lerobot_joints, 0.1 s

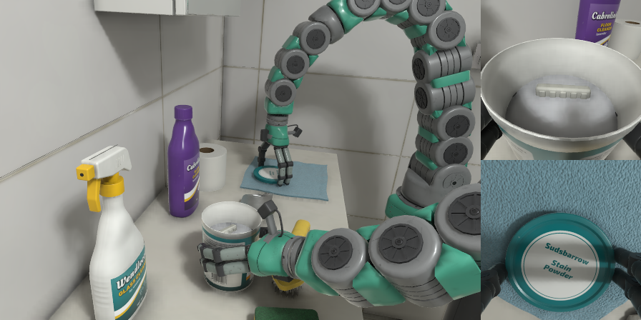R joints 21 6 6 28 -14 17 -111, 477 -409 22, 0 0 -100, -9 100 0, 104, tips 0 -62 145, 12 59 146, -12 59 146. L joints -14 14 16 23 68 17 -40, 742 -67 70, 35 -87 -36, -93 -37 0, 86, tips 0 53 145, 12 -50 147, -12 -51 146. Camera 936 410 442, -37 -85 -38, -92 38 5
{"right_j1.pos": 20.9, "right_j2.pos": 5.9, "right_j3.pos": 5.7, "right_j4.pos": 27.7, "right_j5.pos": -13.7, "right_j6.pos": 17.4, "right_j7.pos": -111.0, "right_grip.pos": 83, "right_thumb_x.pos": 0.0, "right_thumb_y.pos": -62.2, "right_thumb_z.pos": 145.2, "right_index_x.pos": 11.5, "right_index_y.pos": 59.4, "right_index_z.pos": 146.1, "right_middle_x.pos": -11.5, "right_middle_y.pos": 59.1, "right_middle_z.pos": 146.3, "left_j1.pos": -13.9, "left_j2.pos": 14.5, "left_j3.pos": 15.7, "left_j4.pos": 22.7, "left_j5.pos": 67.5, "left_j6.pos": 16.5, "left_j7.pos": -40.3, "left_grip.pos": 68, "left_thumb_x.pos": 0.0, "left_thumb_y.pos": 52.8, "left_thumb_z.pos": 145.5, "left_index_x.pos": 11.5, "left_index_y.pos": -50.0, "left_index_z.pos": 146.7, "left_middle_x.pos": -11.5, "left_middle_y.pos": -51.3, "left_middle_z.pos": 146.2}

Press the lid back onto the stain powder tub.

{"right_j1.pos": 19.7, "right_j2.pos": 5.3, "right_j3.pos": 5.8, "right_j4.pos": 26.8, "right_j5.pos": -13.5, "right_j6.pos": 19.1, "right_j7.pos": -110.7, "right_grip.pos": 71, "right_thumb_x.pos": 0.0, "right_thumb_y.pos": -55.2, "right_thumb_z.pos": 146.2, "right_index_x.pos": 11.5, "right_index_y.pos": 52.4, "right_index_z.pos": 147.1, "right_middle_x.pos": -11.5, "right_middle_y.pos": 52.1, "right_middle_z.pos": 147.3, "left_j1.pos": -13.9, "left_j2.pos": 14.5, "left_j3.pos": 15.7, "left_j4.pos": 22.7, "left_j5.pos": 67.5, "left_j6.pos": 16.6, "left_j7.pos": -40.2, "left_grip.pos": 57, "left_thumb_x.pos": 0.0, "left_thumb_y.pos": 30.7, "left_thumb_z.pos": 144.4, "left_index_x.pos": 11.5, "left_index_y.pos": -31.7, "left_index_z.pos": 145.8, "left_middle_x.pos": -11.5, "left_middle_y.pos": -31.6, "left_middle_z.pos": 145.5}
